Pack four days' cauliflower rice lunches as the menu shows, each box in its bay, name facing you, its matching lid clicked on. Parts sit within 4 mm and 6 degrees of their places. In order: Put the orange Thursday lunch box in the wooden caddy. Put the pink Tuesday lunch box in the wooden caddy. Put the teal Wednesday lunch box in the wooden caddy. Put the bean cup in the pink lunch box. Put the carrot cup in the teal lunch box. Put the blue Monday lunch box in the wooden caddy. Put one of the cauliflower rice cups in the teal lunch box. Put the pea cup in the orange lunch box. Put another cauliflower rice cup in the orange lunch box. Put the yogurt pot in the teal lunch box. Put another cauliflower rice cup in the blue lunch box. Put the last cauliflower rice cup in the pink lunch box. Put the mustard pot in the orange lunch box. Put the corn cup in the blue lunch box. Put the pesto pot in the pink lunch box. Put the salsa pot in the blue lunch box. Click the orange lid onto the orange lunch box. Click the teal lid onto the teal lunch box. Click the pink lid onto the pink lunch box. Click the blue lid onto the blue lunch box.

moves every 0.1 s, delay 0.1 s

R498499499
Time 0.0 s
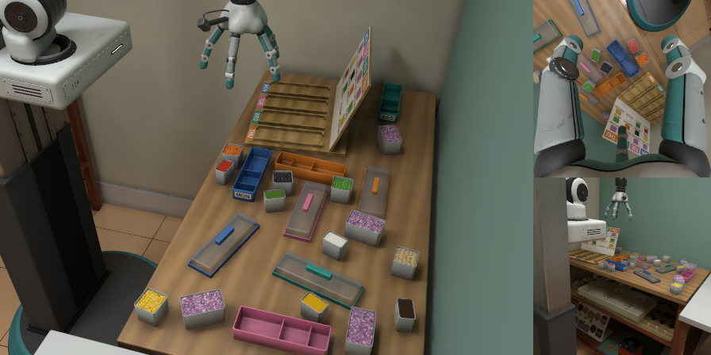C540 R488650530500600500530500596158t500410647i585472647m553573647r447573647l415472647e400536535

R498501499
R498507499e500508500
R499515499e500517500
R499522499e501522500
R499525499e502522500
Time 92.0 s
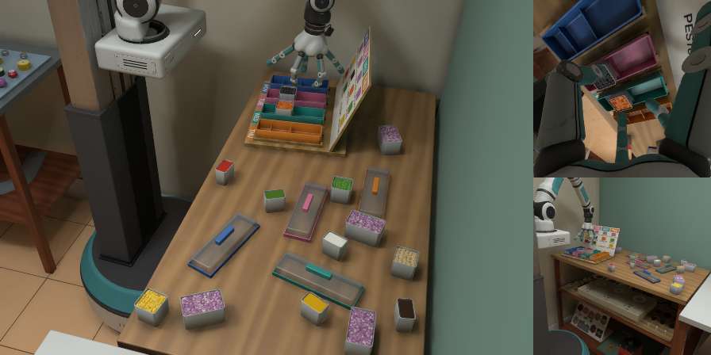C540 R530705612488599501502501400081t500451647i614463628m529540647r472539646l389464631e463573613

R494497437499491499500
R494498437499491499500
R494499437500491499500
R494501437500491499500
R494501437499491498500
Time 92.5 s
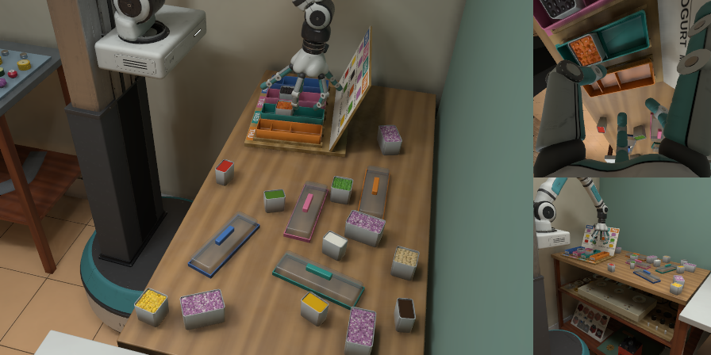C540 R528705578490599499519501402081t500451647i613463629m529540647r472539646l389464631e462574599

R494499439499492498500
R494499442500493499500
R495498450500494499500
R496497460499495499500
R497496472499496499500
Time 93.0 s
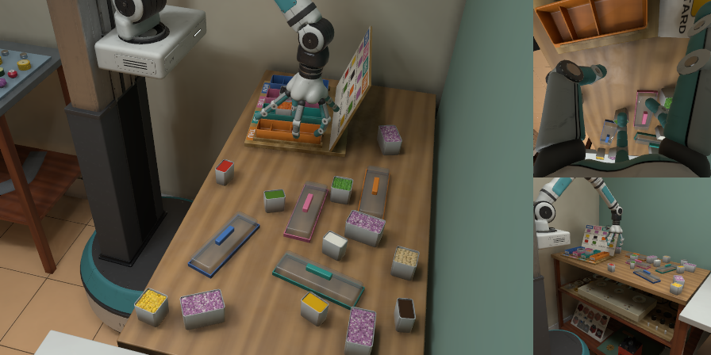C540 R525705548493600499532501405081t500451647i613463629m529540647r472539646l389464631e462577587

R498497482
R498498491500499499500
R499499497
hold
hold
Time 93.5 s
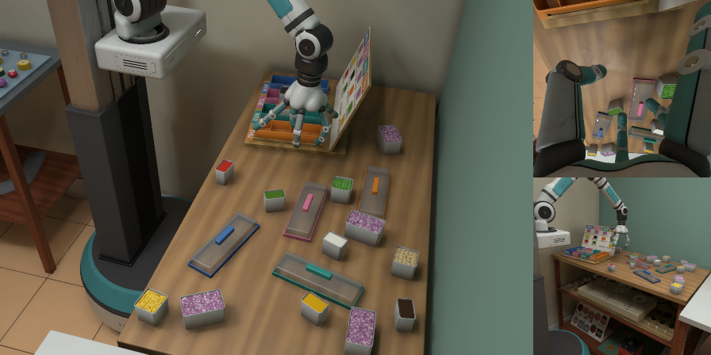C540 R525704541494600498536501407081t500451647i613463629m529540647r472539646l389464631e461578585

hold
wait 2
R499499501
hold
hold
Rt500502500i500500499m499498500r501499500l496499496
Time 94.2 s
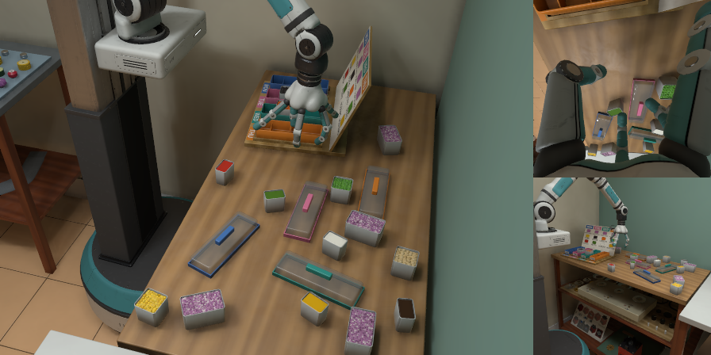C540 R525704541494600498536500407081t500451647i613463629m529540647r472539646l389464631e461578585

Rt500504500i501500498m497495500r503496500l499500499
Ri500500499l510504508
Ri499500500l512504510
Rl521507515
Rl522507513
Rl523507511
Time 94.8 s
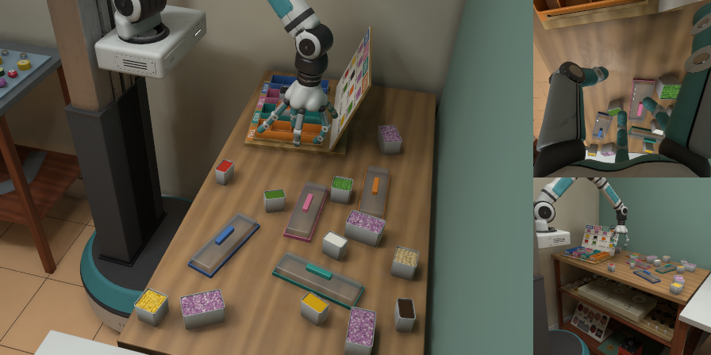C540 R525704541494600498536500407072t500455647i611464630m526535647r475535646l405469644e461578585

Ri501500499l524508509
Rl525508507
Rl525508505
Rl525508502
Rl525508500
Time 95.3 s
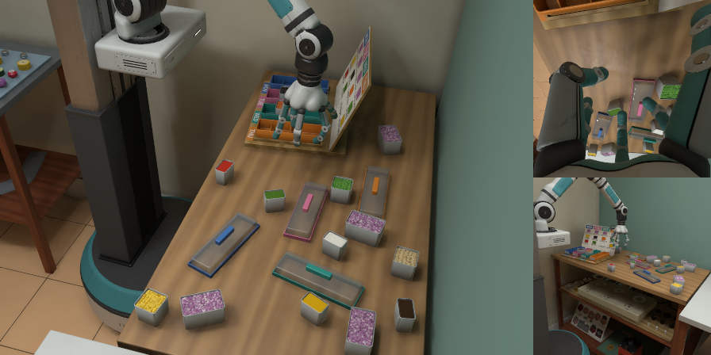C540 R525704541494600498536500407072t500455647i610464630m526535647r475535646l446483657e461578585

Rl525508498
R500499499l525508496
R504498496l523507494
R511495493500499500500
R522492487500498499500l511504496
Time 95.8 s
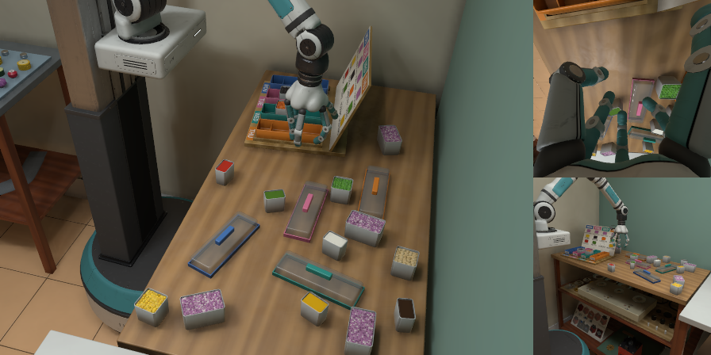C540 R526703540494600498536500407072t500455647i610464630m526535647r475535646l486495653e463579585

R534489483500496499500l508503496
R545486484500493499500l507502496
R553484489500491499500
R557484495500490499500l506502496
R557486500500489499500l507502495
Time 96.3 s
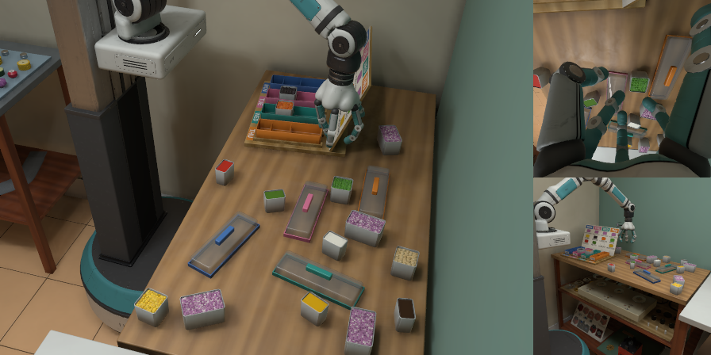C540 R549697533495600498546501411072t500455647i610464630m526535647r475535646l498499647e475592581

R554492505500488498500l507502495
R551498509501487498500l506502495
R546506515501485498500l505502495
R542515520500483498500l505502495
R535519527500481498500l504502495
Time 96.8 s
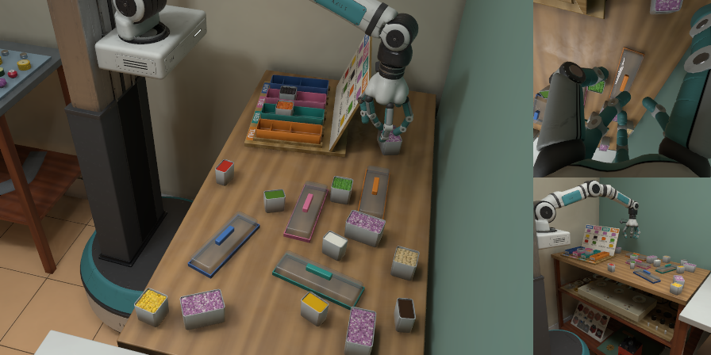C540 R578696538497600499567501426072t500455647i610464630m526535647r475535646l508502640e490617582

R526520533501479499500l504501494
R519518537501477499500l504501494
R514518539501475499500l504501494
R511516539501474499500l504501493
R510517538500474499500l504501493
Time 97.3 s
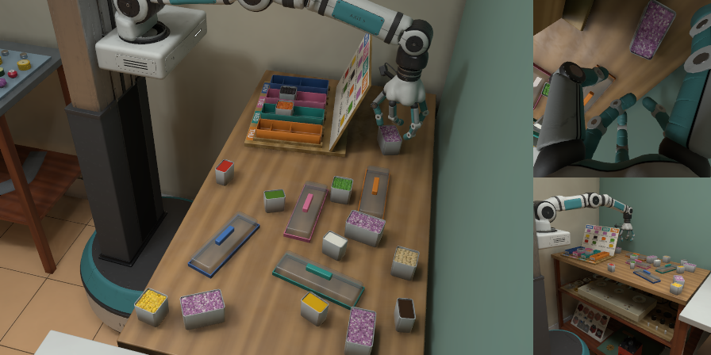C540 R591707557499600499592501461072t500455647i610464630m526535647r475535646l514504631e496627590

R509517536500476499500l503501493
R507516532501478500500l503501493
R505514526501482500500l502501493
R503512519501487499500l502501493
R501510513501491499500l502501492
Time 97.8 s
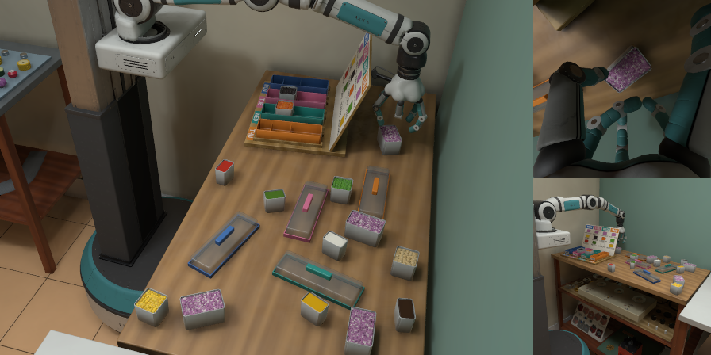C540 R595716574499600500600501500072t500455647i610464630m526535647r475535646l519506620e499630597

R500507506500495500500l502501492
R500504503500498500500l501500492
Rl501500492
Rl500500492
R498499499l500500492
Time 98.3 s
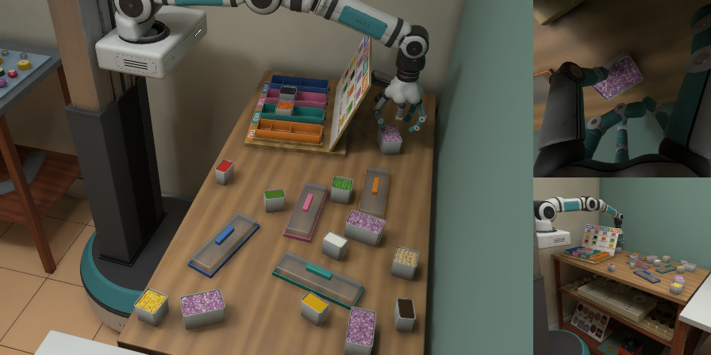C540 R596720577500600500600500507072t500455647i610464630m526535647r475535646l521507608e499632598

Rl500500492
Rl499500492
Rl499500492
hold
hold
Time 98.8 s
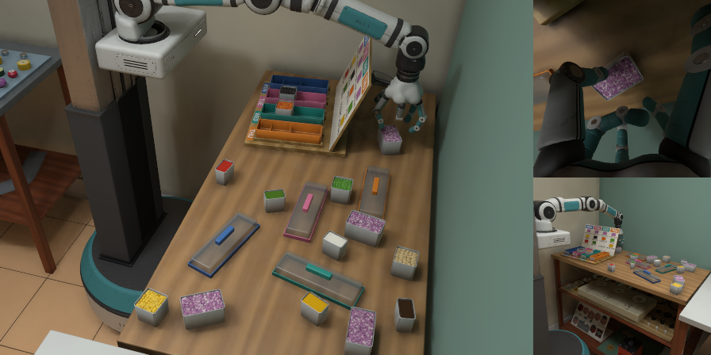C540 R596720577500600500600500507072t500455647i610464630m526535647r475535646l520507595e499632598

R497498499
hold
hold
hold
R495504498
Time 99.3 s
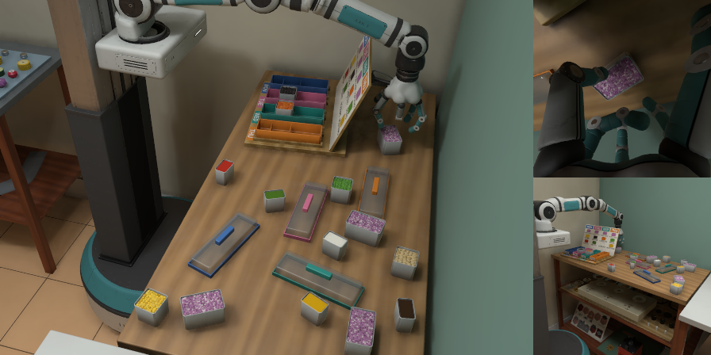C540 R596719577500600500600500507072t500455647i610464630m526535647r475535646l520507594e499632598

R492509497
R492514497
R494516498
R496514499
R498509499
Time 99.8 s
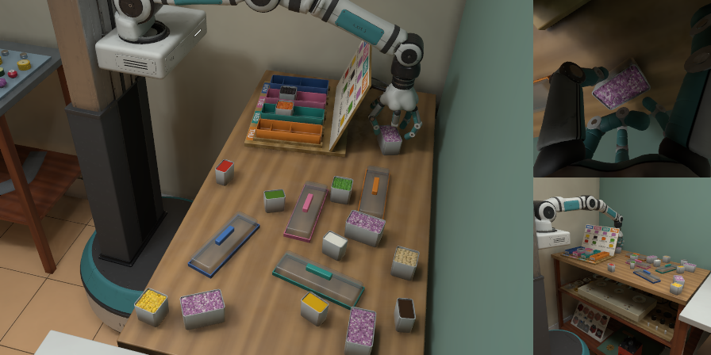C540 R593726576500600500600500507072t500455647i610464630m526535647r475535646l520507594e499632597

R498505499
hold
hold
hold
Rt500510500m492490500r507489500
hold
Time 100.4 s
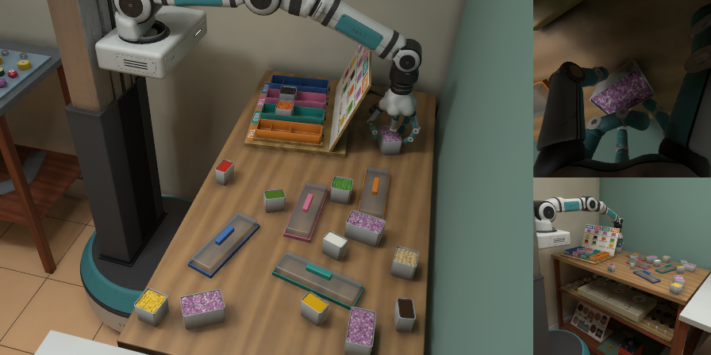C540 R593729576500600500600500507068t500457647i610464630m525533647r476534646l520507594e499633597

hold
Rr503496500
Rt500505499m497495499r504495500
Rt500508498m496493498r506493499
Rt500510498m495492498r507492498
Rt500512497m495491497r507491497
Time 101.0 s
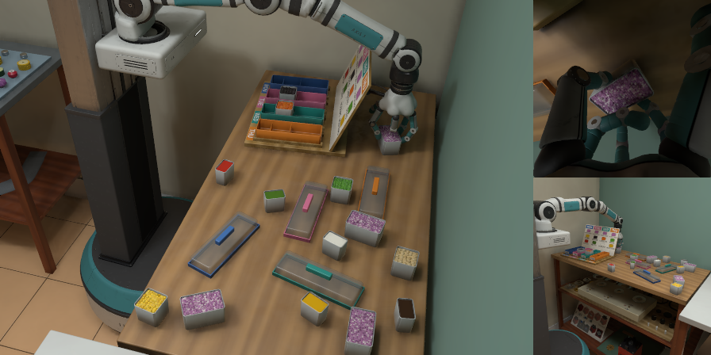C540 R593728576500600500600500507051t500463647i610464630m519526647r482526648l520507594e499633597

Rt500514496m494491496r506490496
Rt500516494m494490495r504489494
hold
hold
R499493498
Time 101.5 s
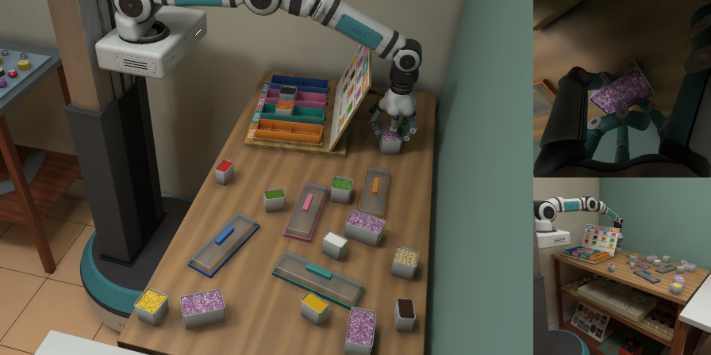C540 R593729576500600500600500507050t500464647i610464630m517526647r482526647l520507594e499633597

R499486496500502499500t500502499m501498500r500498500
R498481488500509499500t500503498m502497499r499497500
R497479479500516500500t500505498m502495499r499496500
R496476470501522500500t500508497m501494498r500494499
R495474466501525500500t500510497m500493498r501493498
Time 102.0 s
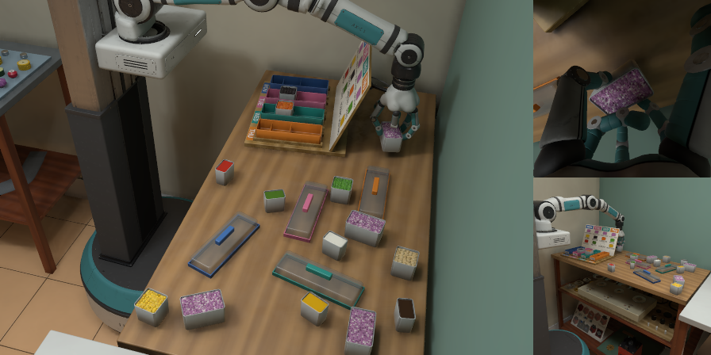C540 R593719568500600500599500485051t500463647i610464630m519526647r482526647l520507594e498630593

R493470463500526500500t500512496m499492497r501492497
R490468462500524500500
R486463463500520500500
R481458464500516500500t500503499m499499500r500499499
R475452469t500505499m498499500r500498499
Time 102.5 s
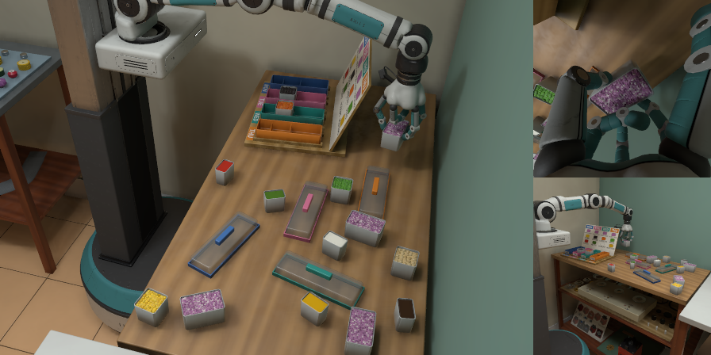C540 R589704550500600501586500449050t500463647i610464630m519525647r482526647l520507594e493623584

R470450475500499500500t500507499m497498500
R467451484500491500500t500510498m497496499r501495498
R466454491500485501500t500511497m497493498r501494498
R465459499500479501500t500512497m498491498r502491498
R465466505500475501500
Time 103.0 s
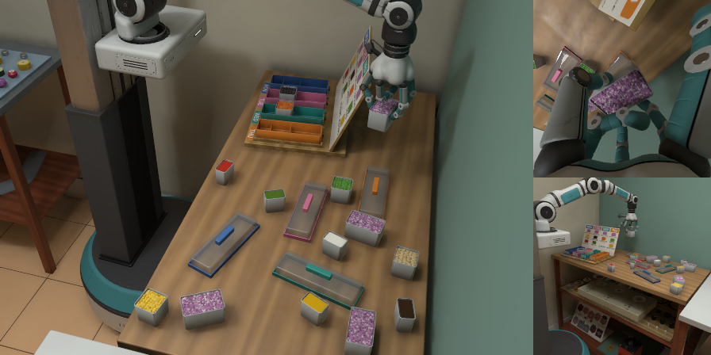C540 R573678540500600501592500460051t500465647i610464630m517527648r481527647l520507594e480597584

R467475513499473500500
R469484519499471500500
R471495526500471501500
R474504530500471501500
R478511533500472500500
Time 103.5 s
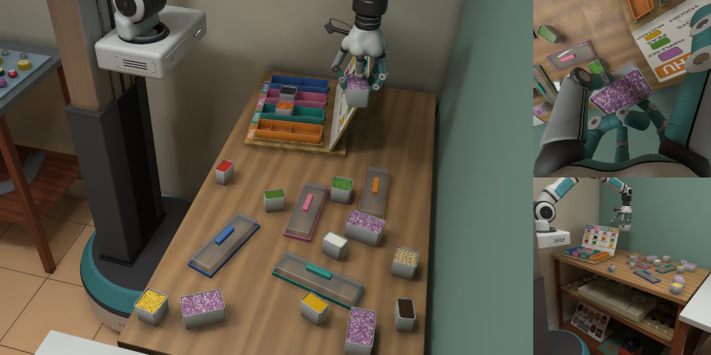C540 R556670549500600500599500511051t500464648i610464630m517527648r481526647l520507594e466578592

R480516535500473500500
R482520537500473500500
R483521537501474501500
R484522537501474501500
R485522538500474500500
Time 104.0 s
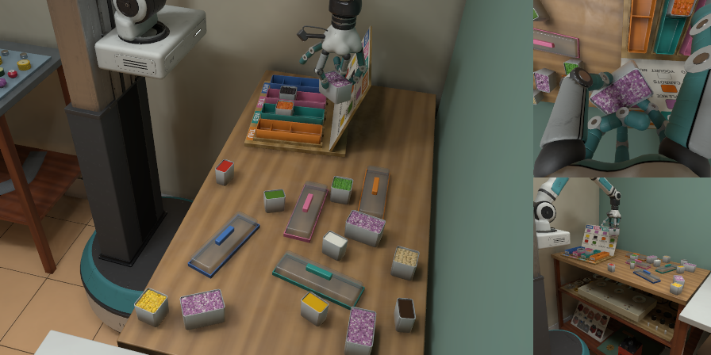C540 R546681569500600500581500558051t500464648i610464630m517527648r481526647l520507594e460572600

R485521538500474500500
R485521537500475500500
R485522536500475500500
R485523536500475500500
R487524532501477500500
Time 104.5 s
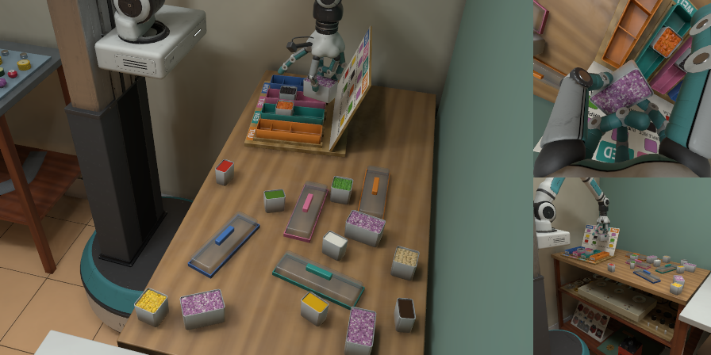C540 R539693589500600499544501590051t500464648i610464630m517527648r481526647l520507594e458570607

R489524527501480500500
R492523520500485499500
R494521513500490499500
R496517506
R498511502501499500500
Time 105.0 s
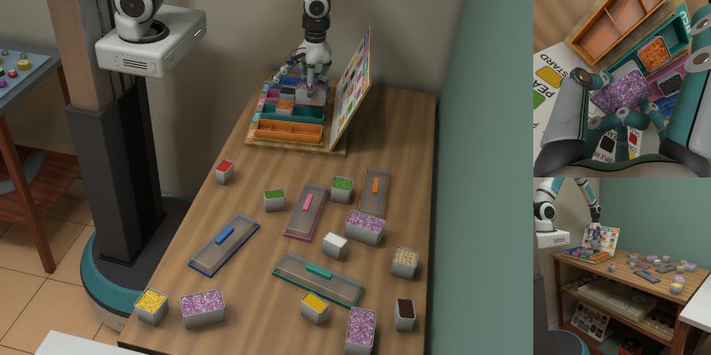C540 R535706601501600500516500599051t500464648i610464630m517527648r481526647l520507594e462572610

R498505500
R498501499500500500500
hold
hold
hold
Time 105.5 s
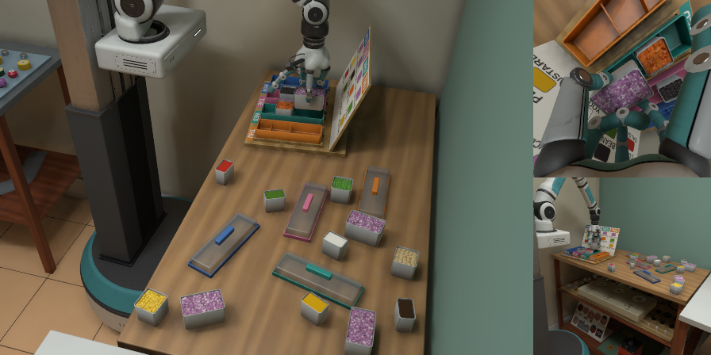C540 R534709602501600500516500599051t500464648i610464630m517527648r481526647l520507594e463573610

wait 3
R500501500499499501500
R501505501499498502500
R501512501
R500517500
R499518500
R498515500
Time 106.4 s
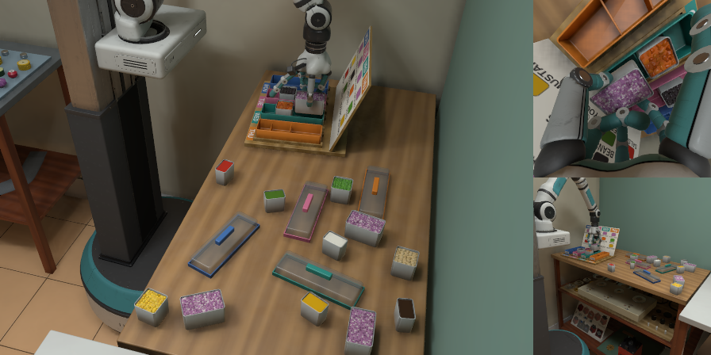C540 R535715602498600499514501599051t500464648i610464630m517527648r481526647l520507594e469577610

R498513499
R498513499
R499511499
R499508499
hold
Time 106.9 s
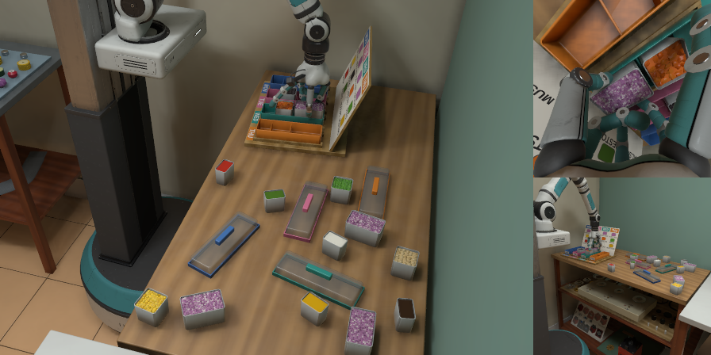C540 R535723602499600499514501599051t500464648i610464630m517527648r481526647l520507594e473580609

R499500500
Rt500502498m501496498r501497499
Rt500503496m501495497r502496498
Rt500490498m506505498r496506499
Rt500481498m509510499r492510499
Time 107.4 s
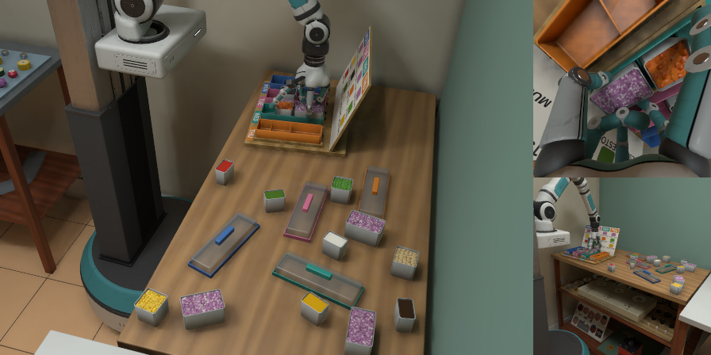C540 R535723602499600499514501599053t500461646i610464630m519526646r482526646l520507594e473580610

Rt500473499m509513501r491511500
R499499499t500490501m504508501r490512500
Rt500505501m499501501r498503501
Rt500512501m497497500r502498500
Rt500509500r504495500
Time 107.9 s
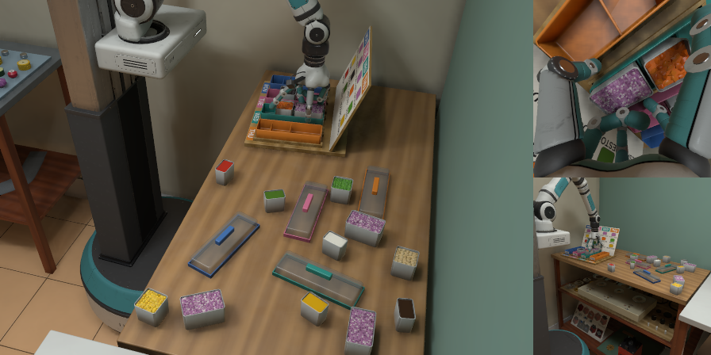C540 R535723602499600499514501599081t500446647i610464630m526536647r472538647l520507594e473580610

hold
hold
Rt500501500m500499500
hold
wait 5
R499493499
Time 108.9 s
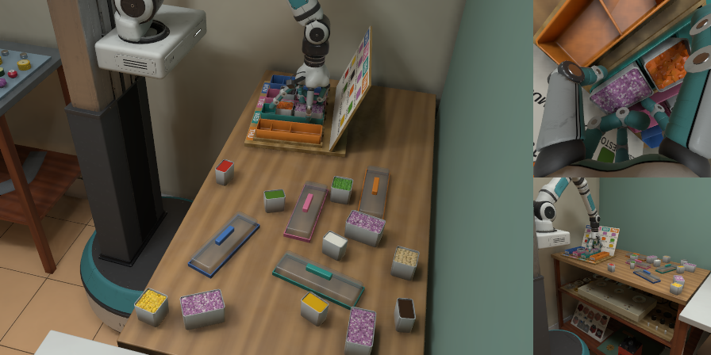C540 R535723602499600499514501599070t500453647i610464630m524533647r476534646l520507594e473580610

R499485498
R500476491
R500470482
R502470465500501500500
R504475450
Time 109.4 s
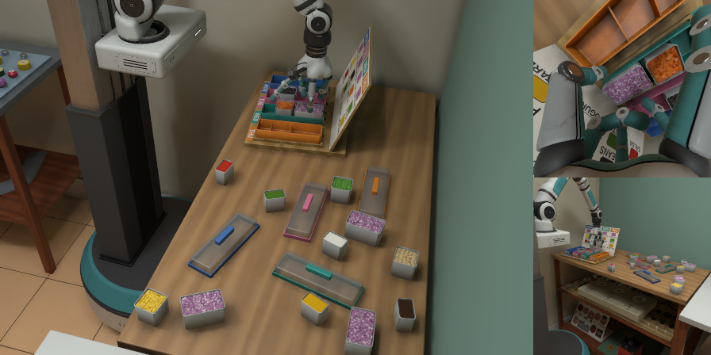C540 R536711594499600499515501599070t500453647i610464630m524533647r476534646l520507594e466575607

R505483441500501500500
R505488438500502500500
R504493438500502500500
R505496438500502499500
R508498438500502499500
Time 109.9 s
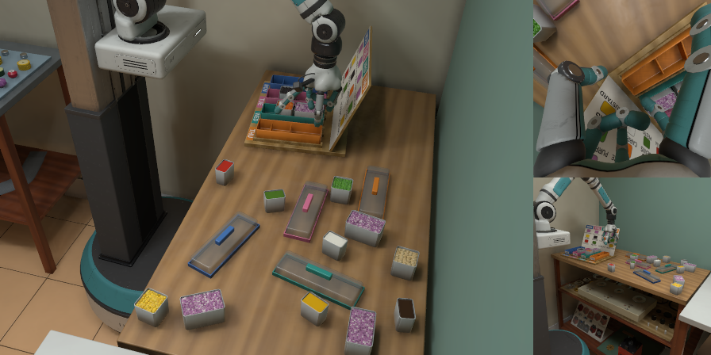C540 R539705561499600500517500598070t500453647i610464630m524533647r476534646l520507594e467579593

R511500439
R514505441499502500500
R517510443499503499500
R518516450500503499500
R517519459500503499500
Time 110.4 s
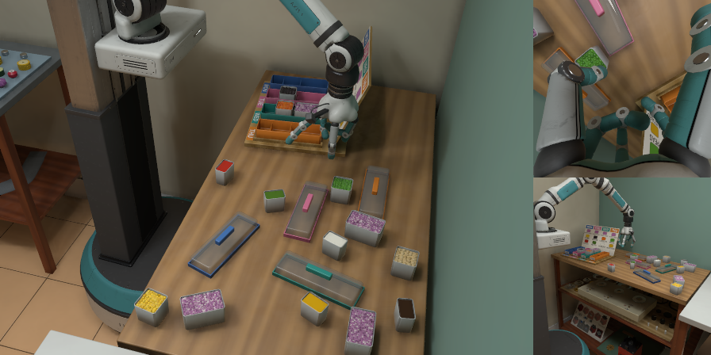C540 R548710530500600501522499598070t500453647i610464630m524533647r476534646l520507594e474594577

R513520471
R509518481499501500500
R504515491
R501511497
R500505500
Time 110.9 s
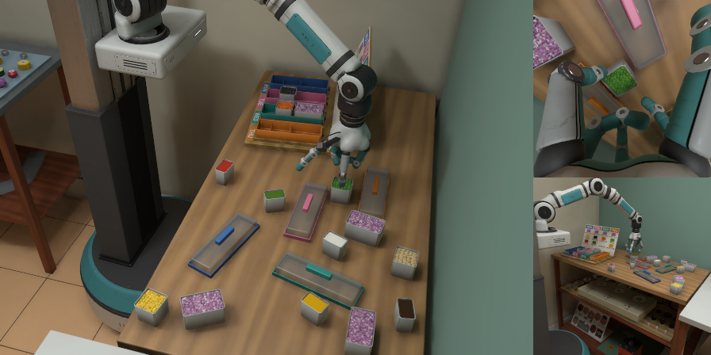C540 R552719520499600501524500597070t500453647i610464630m524533647r476534646l520507594e479607571

hold
hold
R499499500
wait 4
R499499501
hold
R499499501
hold
hold
R499504501
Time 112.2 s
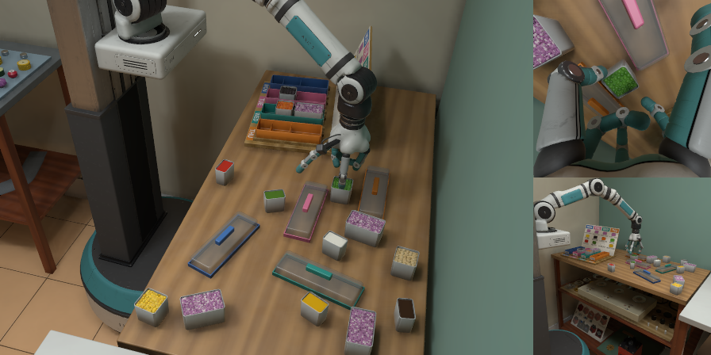C540 R552720520500600500524500597070t500453647i610464630m524533647r476534646l520507594e479607571

R499510501500501499500
R499515501
R499516501
R499514501
R499509500
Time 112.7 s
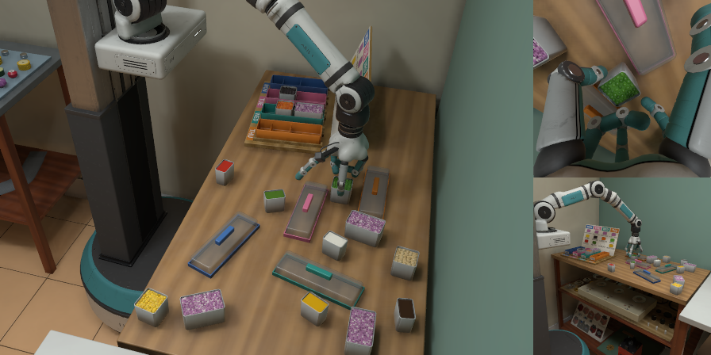C540 R553727521500600500524500597070t500453647i610464630m524533647r476534646l520507594e480611570

R499504500
hold
hold
Rt500511500m494491500r507491500
Rt500513500
hold
